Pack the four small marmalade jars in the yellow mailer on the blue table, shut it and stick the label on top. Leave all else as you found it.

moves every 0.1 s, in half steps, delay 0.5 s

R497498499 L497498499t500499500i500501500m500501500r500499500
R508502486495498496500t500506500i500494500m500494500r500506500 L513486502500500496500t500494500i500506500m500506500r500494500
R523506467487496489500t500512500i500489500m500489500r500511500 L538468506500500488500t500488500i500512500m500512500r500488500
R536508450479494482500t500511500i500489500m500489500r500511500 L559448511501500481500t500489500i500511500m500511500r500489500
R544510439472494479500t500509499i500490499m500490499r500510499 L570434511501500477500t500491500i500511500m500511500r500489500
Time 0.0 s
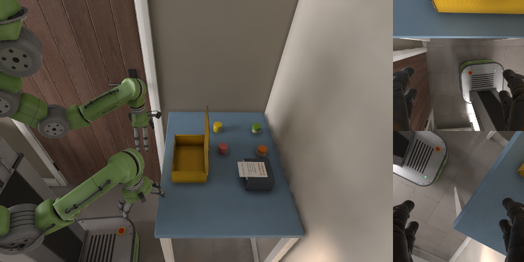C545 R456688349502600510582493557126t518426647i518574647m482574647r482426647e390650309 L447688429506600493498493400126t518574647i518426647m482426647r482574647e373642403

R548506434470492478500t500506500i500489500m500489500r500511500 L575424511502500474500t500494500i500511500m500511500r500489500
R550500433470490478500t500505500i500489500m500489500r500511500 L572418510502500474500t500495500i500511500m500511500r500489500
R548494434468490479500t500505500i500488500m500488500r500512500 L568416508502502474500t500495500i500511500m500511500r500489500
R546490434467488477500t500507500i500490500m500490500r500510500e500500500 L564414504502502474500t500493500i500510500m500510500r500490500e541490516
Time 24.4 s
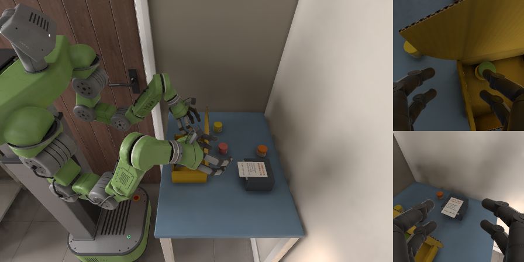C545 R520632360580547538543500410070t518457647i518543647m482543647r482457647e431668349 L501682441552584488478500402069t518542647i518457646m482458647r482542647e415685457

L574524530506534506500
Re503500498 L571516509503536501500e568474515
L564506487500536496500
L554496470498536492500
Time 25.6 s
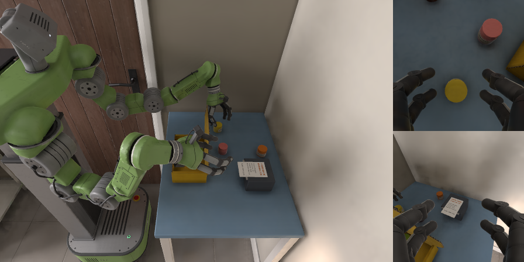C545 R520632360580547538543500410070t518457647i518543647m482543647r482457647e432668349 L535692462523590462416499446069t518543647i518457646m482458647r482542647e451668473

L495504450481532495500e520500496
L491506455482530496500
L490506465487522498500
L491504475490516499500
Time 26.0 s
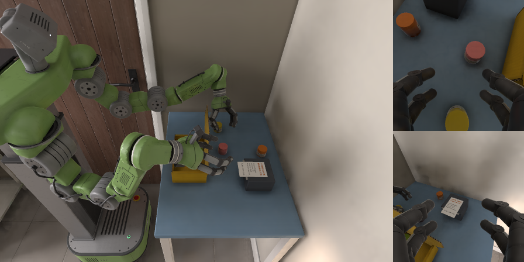C545 R520632360580547538543500410070t518457647i518543647m482543647r482457647e432668349 L539690450517583447405500469069t518543647i518457646m482458647r482542647e456666472

L493502488
hold
hold
L497498502500500500500
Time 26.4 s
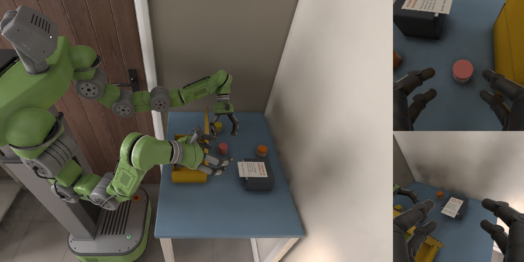C545 R520632360580547538543500410070t518457647i518543647m482543647r482457647e432669348 L538692439505575435400500492069t518543647i518457646m482458647r482542647e460665470

hold
L497502499t500497500i500503500m500503500r500497500
L497512490t500495500i500505500m500505500r500495500
L496524484t500495500i500505500m500505500r500495500
L497528481t500495500i500505500m500505500r500495500
L497528483t500495500i500505500m500505500r500495500
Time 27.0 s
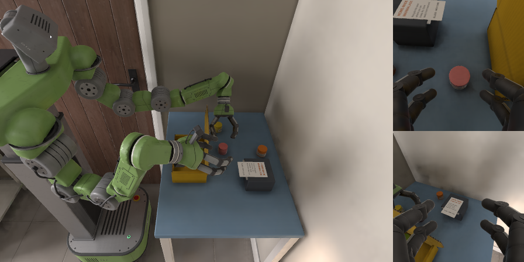C545 R520632360580547538543500410070t518457647i518543647m482543647r482457647e432669348 L537692436502573432400500497069t518543647i518457646m482458647r482542647e461664470

L497528486t500495500i500505500m500505500r500495500
L498526488499500498500t500495500i500505500m500505500r500495500
L498526488t500495500i500505500m500505500r500495500
L498524488t500495500i500505500m500505500r500495500
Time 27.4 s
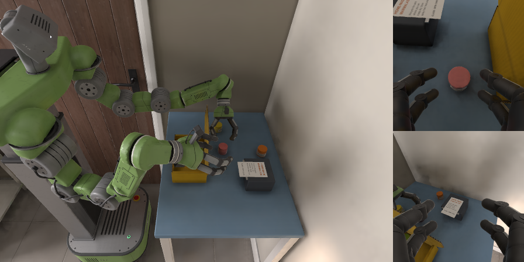C545 R520632360580547538543500410070t518457647i518543647m482543647r482457647e432669348 L537695435502573432400500497061t518538647i518461646m482461647r482539647e460666469

L496514493t500495500i500505500m500505500r500495500
Lt500495500i500504500m500505500r500495500
Lt500495500i500504500m500505500r500495500
Lt500495500i500504500m500505500r500495500
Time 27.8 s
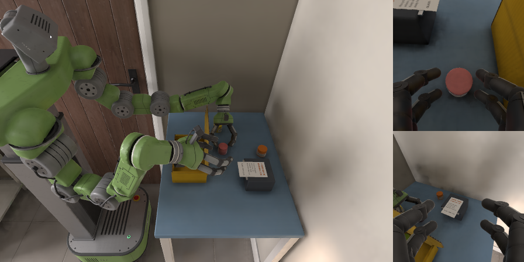C545 R520632360580547538543500410070t518457647i518543647m482543647r482457647e432669348 L537701431502573432400500497050t518532647i518467646m482467647r482533647e460670467

Lt500499500i500504501m500501500r500500499
Li500504500
Lt500495498i500505498m500507498r500493498
Lt500487496i500513496m500517495r500483496
